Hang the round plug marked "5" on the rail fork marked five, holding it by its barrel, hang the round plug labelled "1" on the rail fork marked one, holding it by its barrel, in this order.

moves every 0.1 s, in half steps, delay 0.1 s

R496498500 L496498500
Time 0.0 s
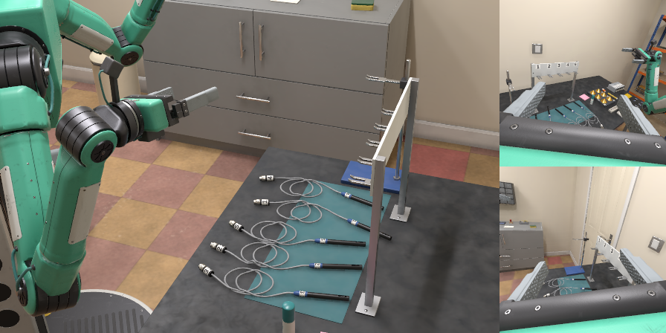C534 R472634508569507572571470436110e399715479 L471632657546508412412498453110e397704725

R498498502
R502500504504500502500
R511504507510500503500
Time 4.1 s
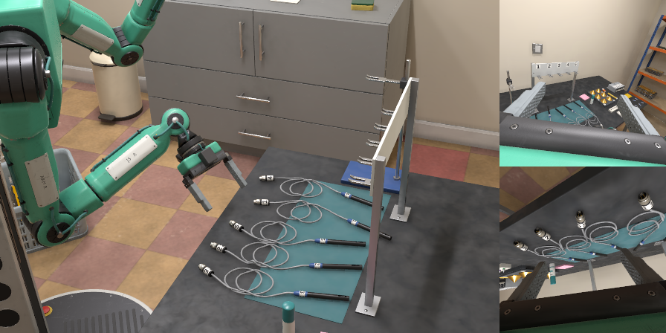C534 R477743578553568449569501572110e376738557 L471632658546508412412498453110e397704725

R487502509e505498508
R494500503502500502500e502498504
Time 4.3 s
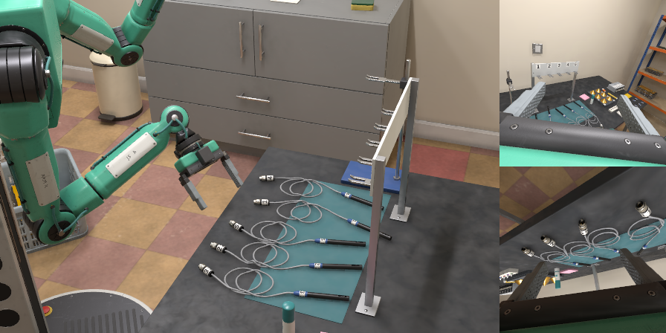C534 R475744580550571449571500570110e376738558 L471632658546508412412498453110e397704725

Re502500502
hold
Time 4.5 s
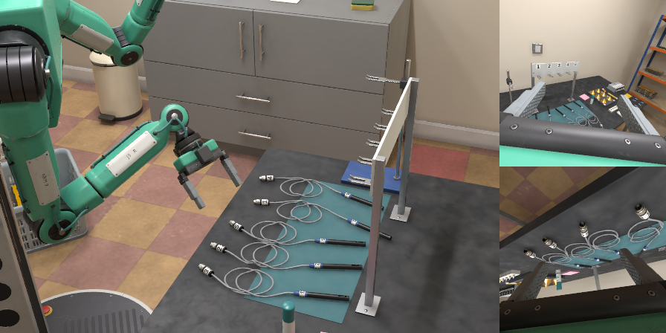C534 R474744580549571450571500570110e376737558 L471632658546508412412498453110e397704725

hold
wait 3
R498496496
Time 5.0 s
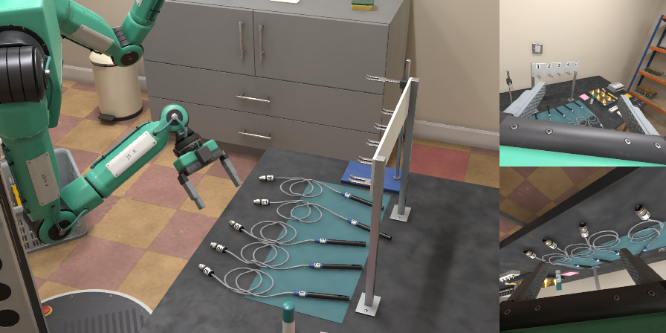C534 R474744580549571450571500570110e376738558 L471632658546508412412498453110e397704725

hold
hold
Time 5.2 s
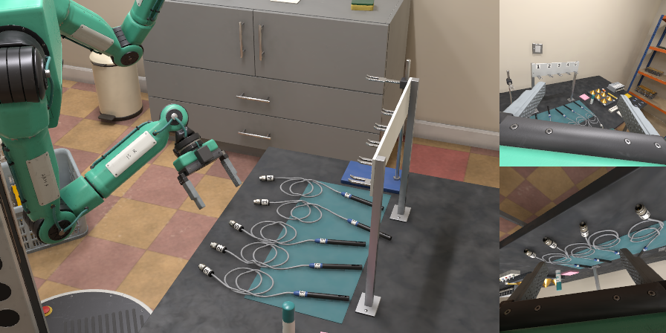C534 R474744580549571450571500570110e376738558 L471632658546508412412498453110e397704725

hold
R503508494500502500460
R509516491500500500460
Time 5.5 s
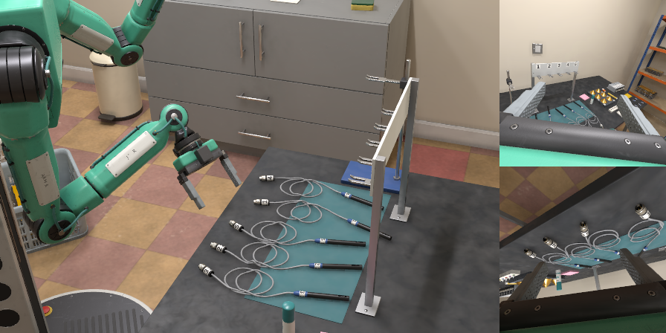C534 R474744580549571450571500570110e376738558 L471632658546508412412498453110e397704725

R519530486500500500460
R526542482502500500464
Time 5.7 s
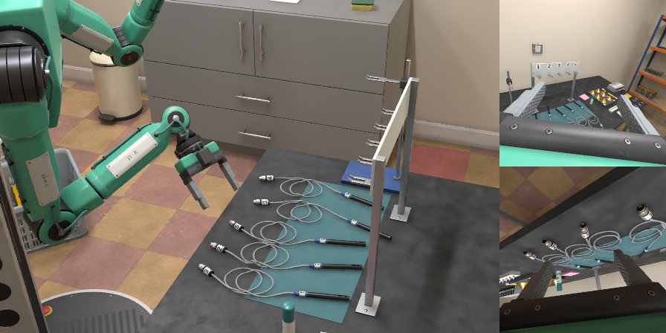C534 R475746579549571450571500570081e376738558 L471632658546508412412498453110e397704725

R528548479502498500500
R526548480
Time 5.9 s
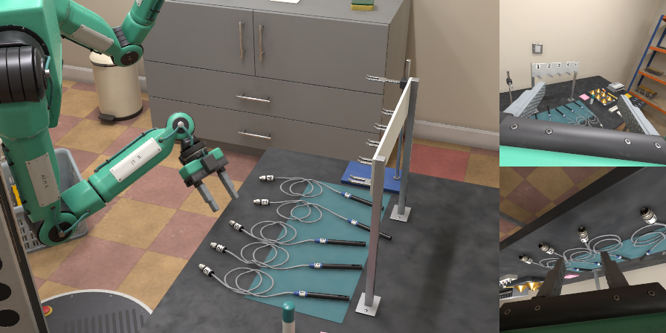C534 R478750578549572450572500570045e377738557 L471632658546508412412498453110e397704725

R520542482
R515536485e511502483
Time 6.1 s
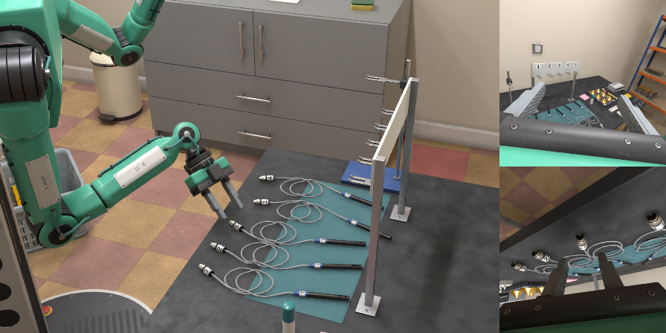C534 R481756576549572450571500570045e378738555 L471632658546508412412498453110e397704725

R511528487
R507520489
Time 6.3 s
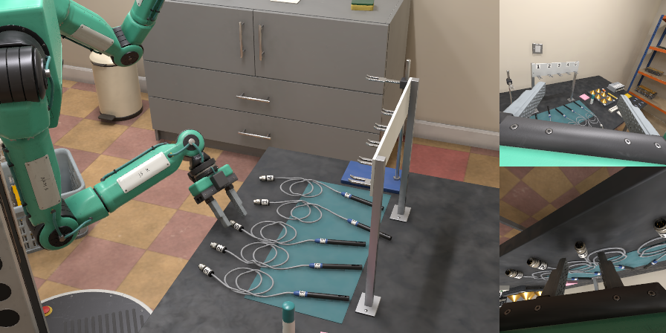C534 R483760574549572450571500570045e379738553 L471632658546508412412498453110e397704725

hold
R500502498
